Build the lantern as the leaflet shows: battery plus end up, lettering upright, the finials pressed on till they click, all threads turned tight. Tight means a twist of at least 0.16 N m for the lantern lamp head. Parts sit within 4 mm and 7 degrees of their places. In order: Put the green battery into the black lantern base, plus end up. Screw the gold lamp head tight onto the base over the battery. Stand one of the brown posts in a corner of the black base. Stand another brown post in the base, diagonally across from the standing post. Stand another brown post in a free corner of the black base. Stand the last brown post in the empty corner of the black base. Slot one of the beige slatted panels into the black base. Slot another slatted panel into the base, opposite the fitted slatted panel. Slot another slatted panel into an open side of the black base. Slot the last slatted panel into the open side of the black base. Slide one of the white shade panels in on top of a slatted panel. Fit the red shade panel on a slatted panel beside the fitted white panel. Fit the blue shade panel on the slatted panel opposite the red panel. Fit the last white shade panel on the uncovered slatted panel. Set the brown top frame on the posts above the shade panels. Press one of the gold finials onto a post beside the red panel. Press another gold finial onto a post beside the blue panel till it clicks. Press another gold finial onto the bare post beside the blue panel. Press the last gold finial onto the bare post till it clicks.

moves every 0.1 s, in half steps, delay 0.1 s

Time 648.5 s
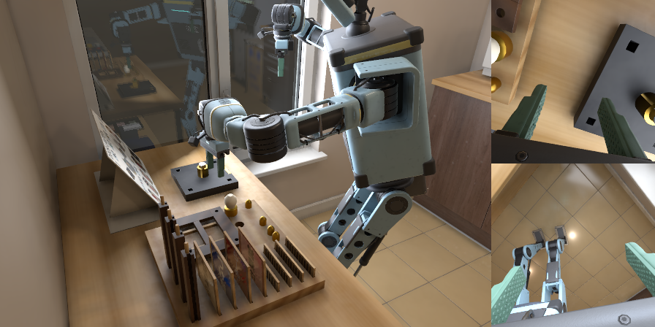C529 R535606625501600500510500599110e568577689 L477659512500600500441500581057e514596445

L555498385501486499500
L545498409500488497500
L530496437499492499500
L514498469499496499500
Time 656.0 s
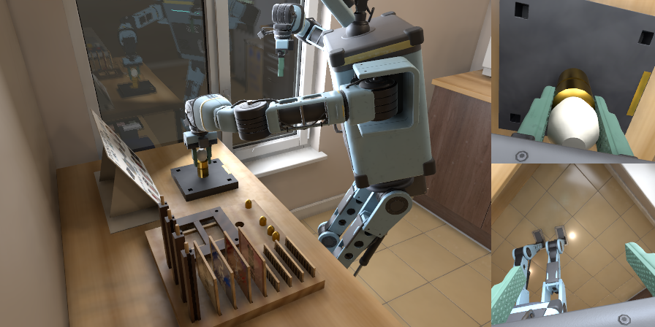C529 R535606625501600500510500599110e568577689 L458670550500600501598500520040e504601490

L500502500497614500500e499494504
L500502500499612501500
L500502500499612501500
L500502500499612501500e500496503
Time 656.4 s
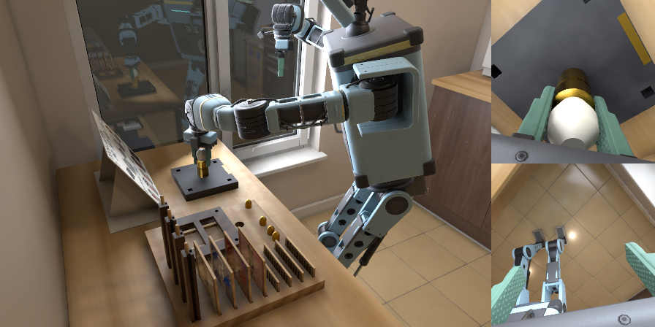C529 R535606625501600500510500599110e568577689 L458670550500600501581500441040e504600490

L500502500499614501500
L500502500497614500500
L500502500497614500500e499496501
L500502500499614499500
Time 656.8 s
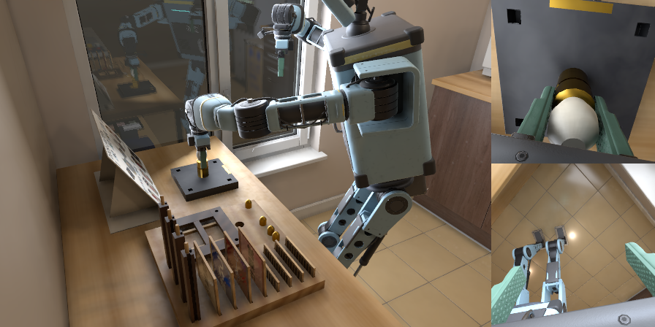C529 R535606625501600500510500599110e568577689 L458670550500600501509501400040e504599490

L500502500497604500500
L501502499497568500500
L501502499497530500500
hold
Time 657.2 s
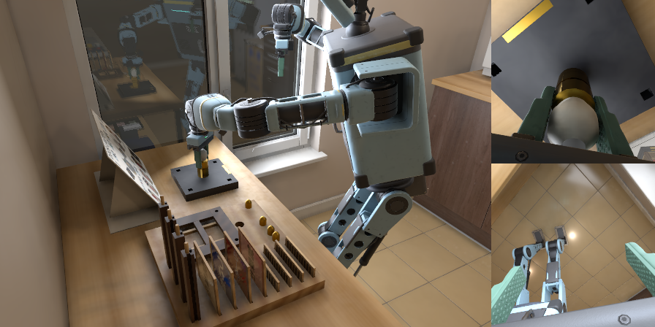C529 R535606625501600500510500599110e568577689 L458670551500600501458501409040e504600490

hold
L500502500497500500514
hold
hold
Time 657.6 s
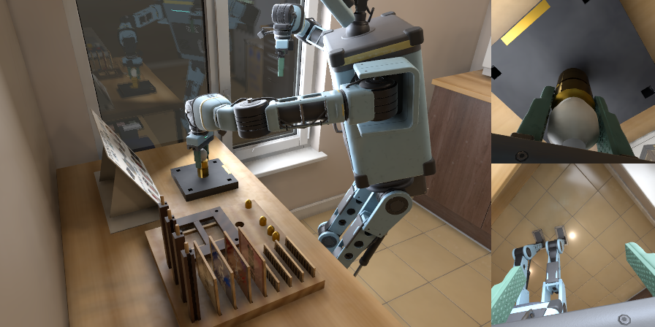C529 R535606625501600500510500599110e568577689 L458671551500600501458501409054e504600490

L500500500
L500500500500492500500
L500498500500456500500e501494499
L499496499501416501500
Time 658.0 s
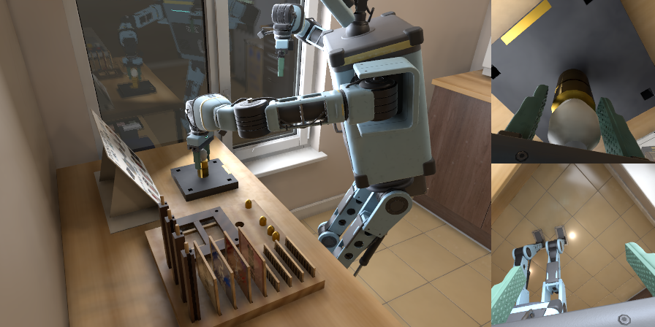C529 R535605625501600500510500599110e568577689 L458671550500600500470500405054e504599491

L500496500501398501500
L501502499500396500500e500500500
L500500500500396500500
L499498501501394501500
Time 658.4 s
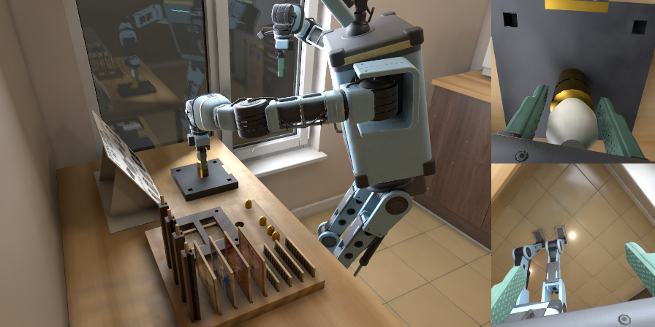C529 R535606625501600500510500599110e568577689 L458670550500600500545500411054e504599490

L500500500500394500500
L500502500500396500500e501500501
L500500500501396501500
L500500500501396501500
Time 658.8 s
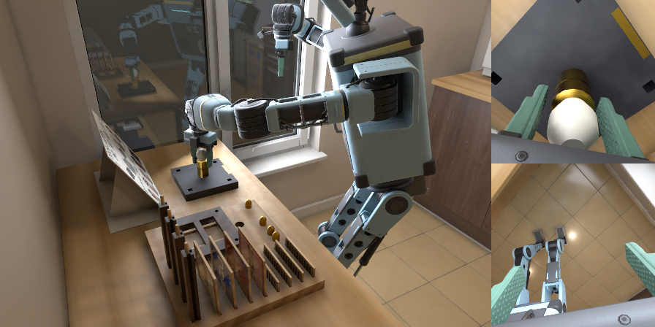C529 R535605625501600500510500599110e568577689 L458670550500600500591500459054e504600490

L500502500500394500500
L500500500500396500500e500498503
L500500500500396500500
L500500500500394500500
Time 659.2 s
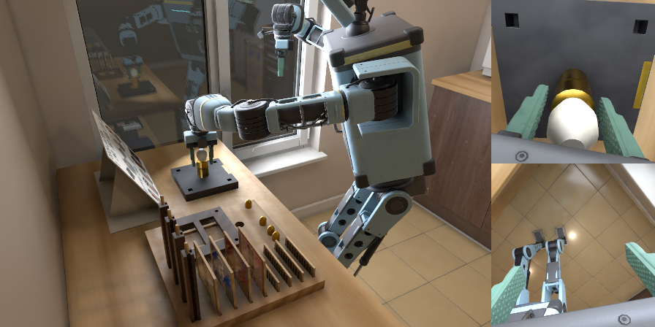C529 R535605625501600500510500599110e568577689 L458670550500600500590500544054e504600490

L503500500500394500500
L501500499501396501500e500500497
L500500500501396501500
L499500501501396501500
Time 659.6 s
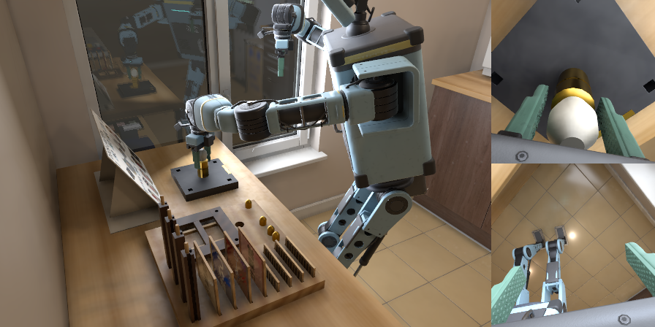C529 R535605625501600500510500599110e568577689 L458670550500600501533500595054e504601490

L500502500500394500500
L500500500500394500500e499500499
L500500500500394500500
L500500500501396501500
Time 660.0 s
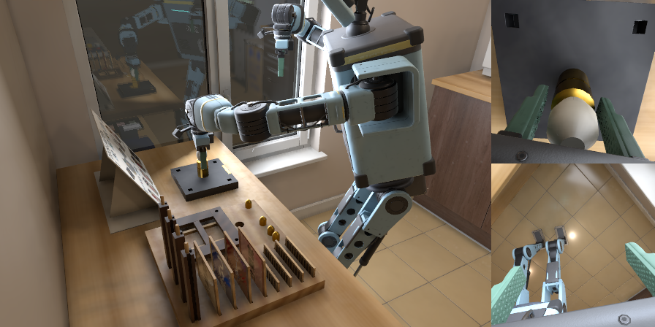C529 R535606625501600500510500599110e568577689 L458671550500600500456500590054e504602490

L500498500501396501500
L501500499500396500500e500502500
L500502500500394500500
L499500501501400501500
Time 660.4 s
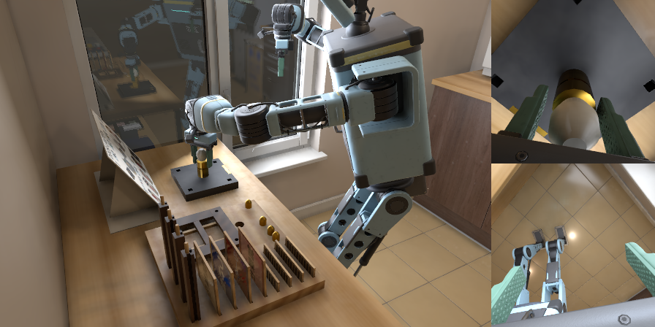C529 R535606625501600500510500599110e568577689 L458670550500600500406500533054e504603490

L500502500500438500500
L501500499500478500500
L500500500
hold
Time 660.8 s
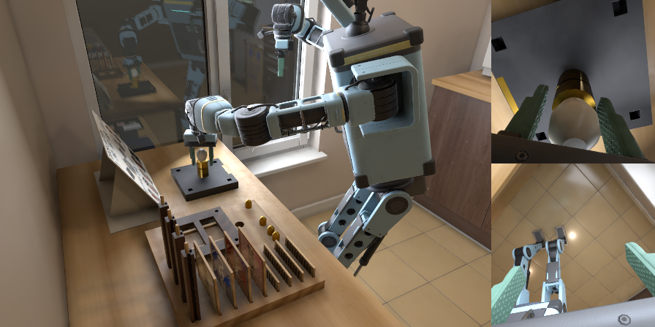C529 R535606625501600500510500599110e568577689 L458670550500600501400500506054e505604490

L500500500500500500460
L500500500500500500460
L500500500500500500460
L500500500500500500490
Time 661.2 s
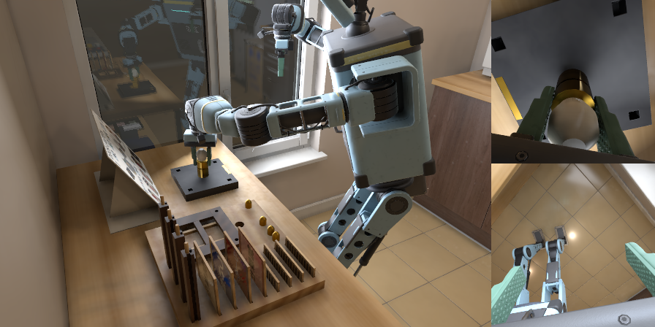C529 R535606625501600500510500599110e568577689 L458670550500600501400500506041e505604490

L500500500500508500490
L500502500500548500490e499492501
L500502500500588500500
L500504500499608499500
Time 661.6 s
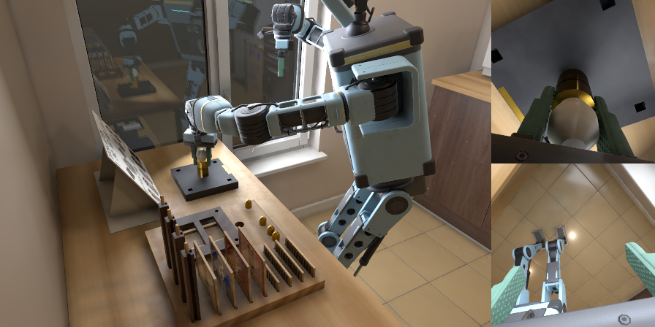C529 R535605625501600500510500599110e568577689 L458670550500600501408500539041e505603490

L500504500499612499500
L500504500499612499500e497492500
L500504500499612499500
L500504500499612499500
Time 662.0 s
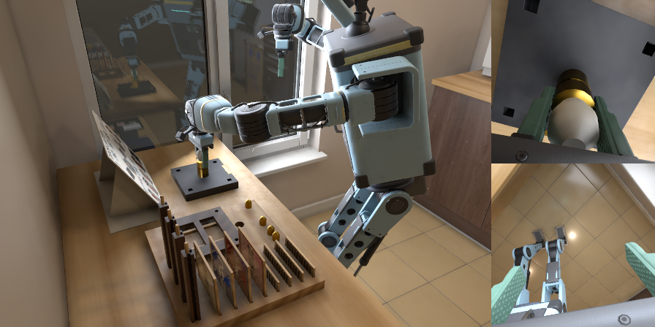C529 R535606625501600500510500599110e568578689 L458671550500600501467499594041e504602490

L500504500497612500500
L500504500497614500500e501492504
L500504500497614500500
L500504500497612500500
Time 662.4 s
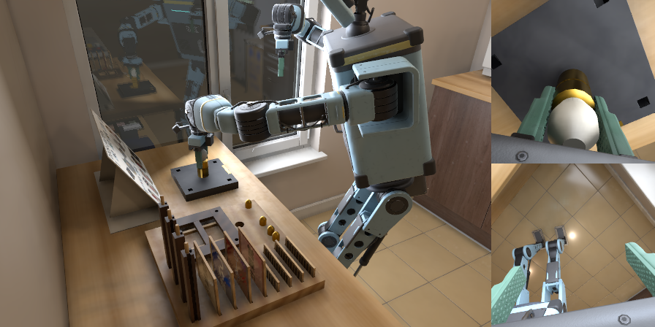C529 R535605625501600500510500599110e568577689 L458671551500600502548499588041e504601490

L500502500497612500500
L500502500497612500500e499494504
L500502500497612500500
L500502500499612501500
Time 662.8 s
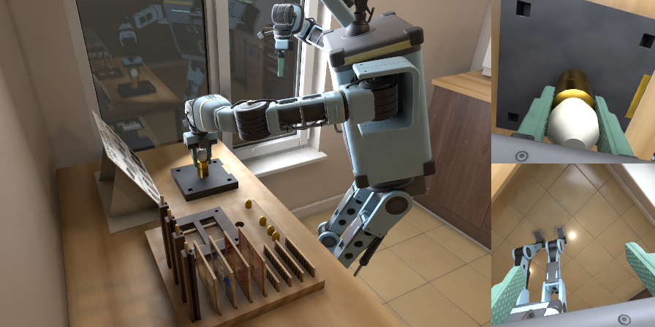C529 R535606625501600500510500599110e568577689 L458671551501600501597499524041e504601490

L500502500499614501500e499496501
L500502500499614501500
L500502500499612501500
L500502500499614501500e499496501
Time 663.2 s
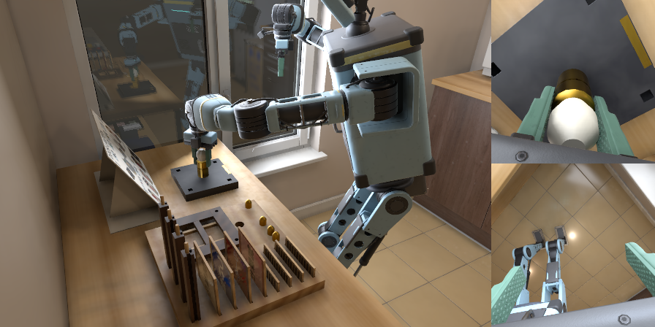C529 R535606625501600500510500599110e568577689 L458671551500600501588500452041e504600490

L500502500499612501500
L500502500500614500500
L500502500499614499500
L500502500499612499500e500494503
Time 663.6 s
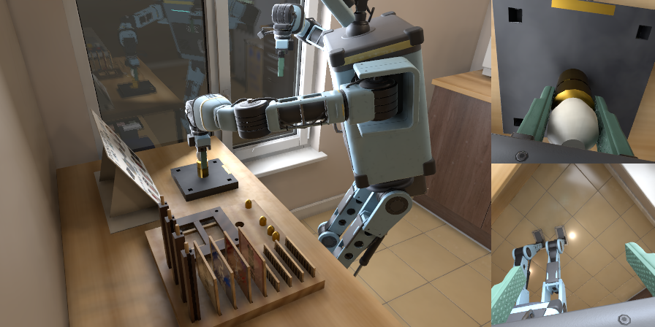C529 R535606625501600500510500599110e568577689 L458671550500600501513501401041e504600490

L500502500499606499500
L500502500499574499500
L500502500497538500500
hold
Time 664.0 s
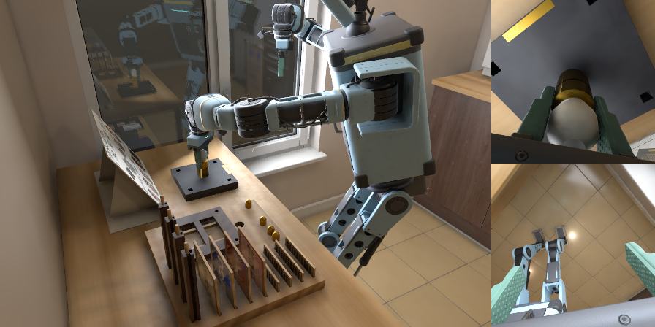C529 R535606625501600500510500599110e568577689 L458671550500600501460501408041e504599490

hold
L500502500499500501500
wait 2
L500502500499500501513
hold
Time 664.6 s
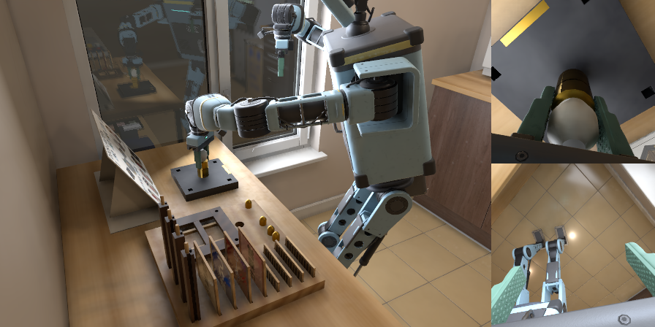C529 R535606625501600500510500599110e568577689 L458671550500600501457501410041e504599490

hold
hold
L500500500500492500500
L500498500500456500500
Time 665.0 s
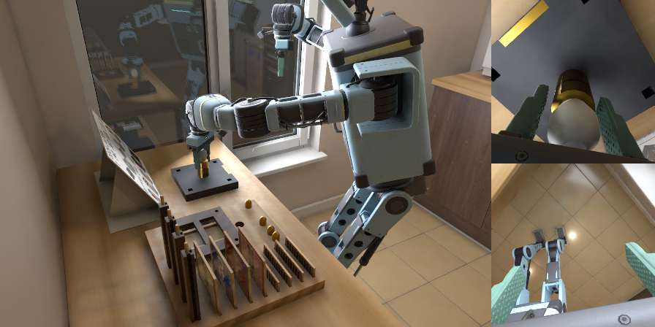C529 R535605625501600500510500599110e568577689 L458671550500600501457500409054e504599490

L500496500500416500500e499496501
L500498500500398500500
L500500500500396500500
L500500500501396501500e500500500
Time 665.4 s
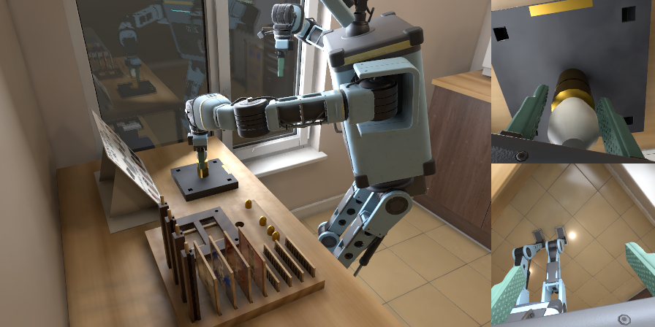C529 R535606625501600500510500599110e568577689 L458671550500600500526500403054e504600490

L500500500501394501500
L499500499500396500500
L500502500500396500500
L499500501501394501500e500498500
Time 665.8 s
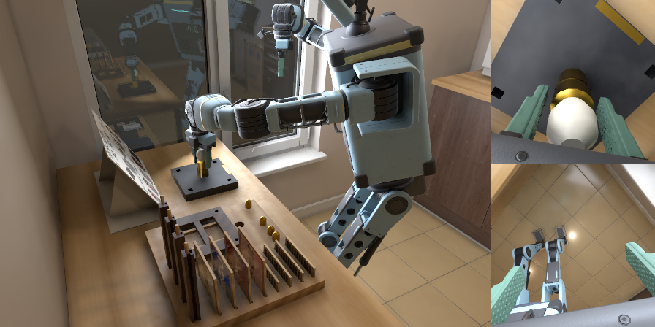C529 R535606625501600500510500599110e568577689 L458671550500600500586500449054e504600490

L500500500501394501500
L500498500500396500500
L501502499500394500500
L500500500500394500500e499500499
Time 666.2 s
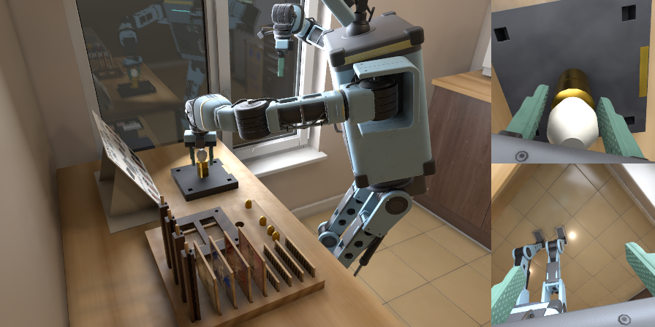C529 R535606625501600500510500599110e568577689 L458671551500600500597500526054e504601490

L500502500500396500500
L500500500501394501500
L500498500501394501500
L501500499500394500500e501500501
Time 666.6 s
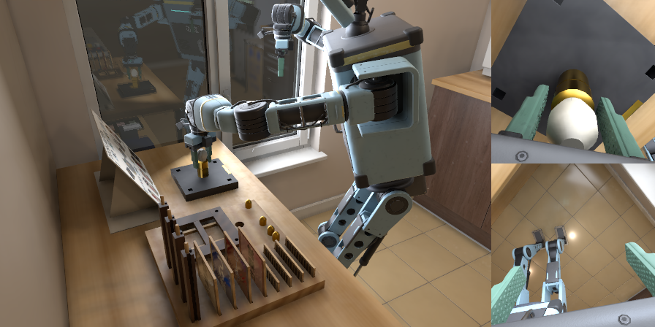C529 R535605625501600500510500599110e568577689 L458671550500600501551500586054e504602490

L500502500500394500500
L499500501501396501500
L500502500501394501500e501504499
L500500500500394500500
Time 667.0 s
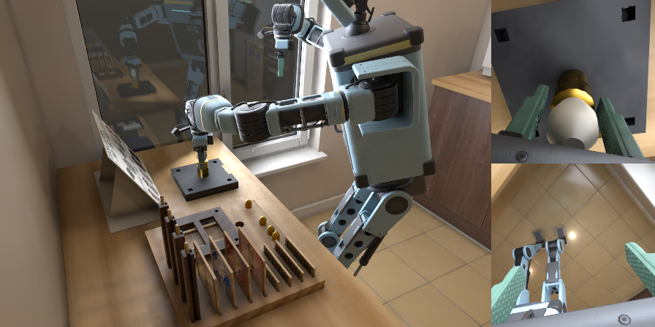C529 R535606625501600500510500599110e568577689 L458671550500600500475499597054e504602490

L500498500500394500500
L501502501500396500500e500504497
L500500500501396501500
L501500499501396501500
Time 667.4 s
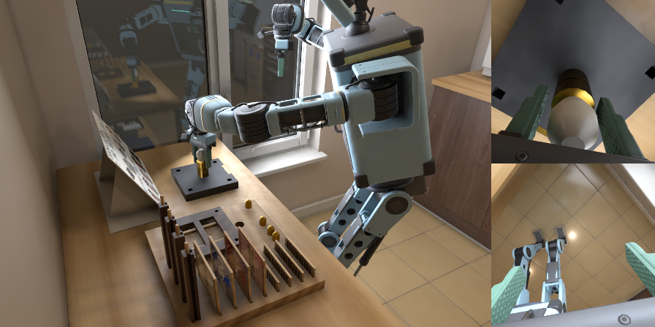C529 R535606625501600500510500599110e568577689 L458671551500600500414500551054e504603490

L499498499500402500500
L500502500500438500500e501498504
hold
hold
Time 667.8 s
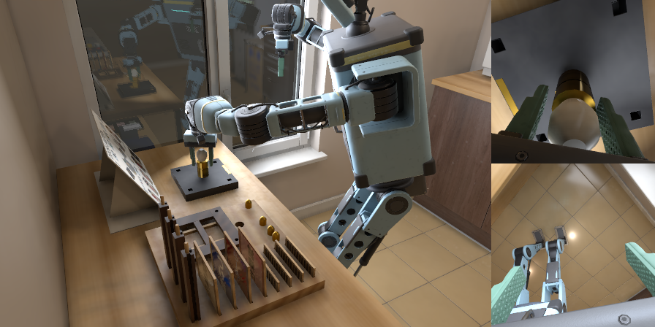C529 R535605625501600500510500599110e568577689 L458670551500600501400500506054e505603490

hold
L500500500500500500500
hold
L500500500500500500460
L500500500500500500460
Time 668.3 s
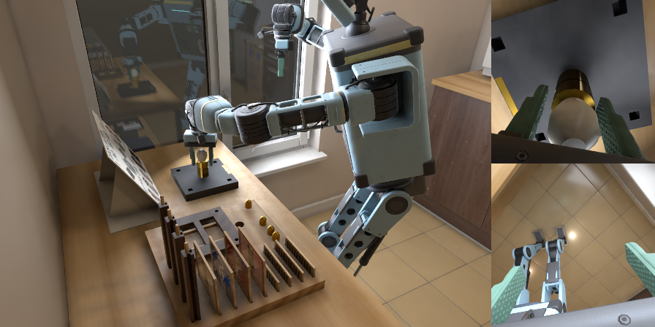C529 R535606625501600500510500599110e568577689 L458671550500600501400500506051e505603490

L500500500500500500460
L500500500500500500490
L500500500500526500490
L500502500500570500490
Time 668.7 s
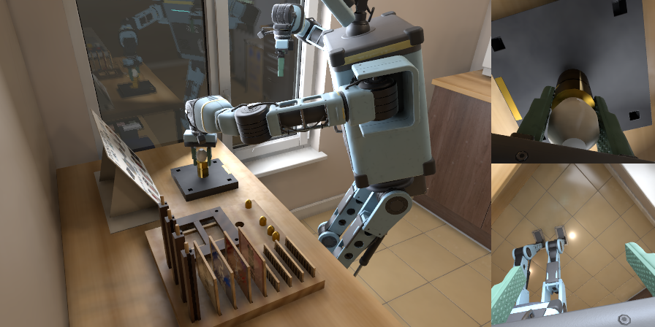C529 R535606625501600500510500599110e568577689 L458671550500600501400500508041e505603490

L500504500499600499500
L500504500499612499500
L500504500499612499500e497492500
L500504500499614499500
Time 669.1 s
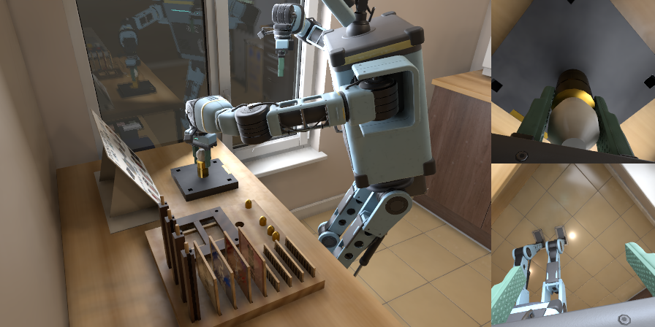C529 R535606625501600500510500599110e568577689 L458671550500600501431499573041e504603490

L500504500499612499500
L500504500499612499500
L500504500497614500500e500492506
L500504500497614500500
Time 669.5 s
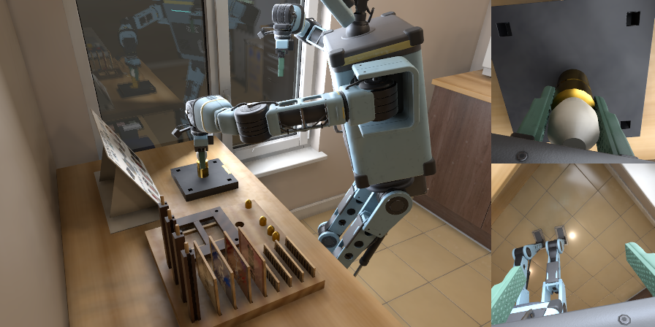C529 R535605625501600500510500599110e568577689 L458671550500600502508499600041e504602490

L500504500497612500500
L500502500497614500500
L500502500497612500500e497494506
L500502500497614500500
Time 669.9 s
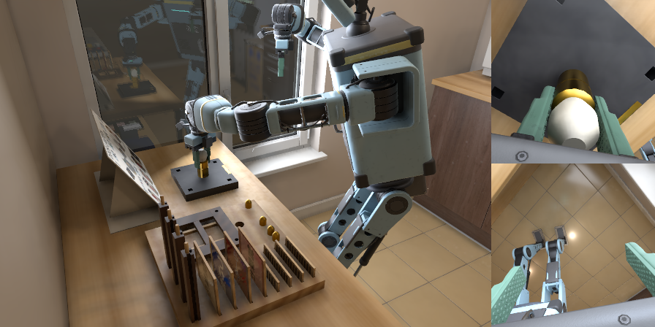C529 R535606625501600500510500599110e568577689 L458671550500600502579499561041e504601490

L500502500497612500500
L500502500499612501500e500494503
L500502500499614501500
L500502500499612501500
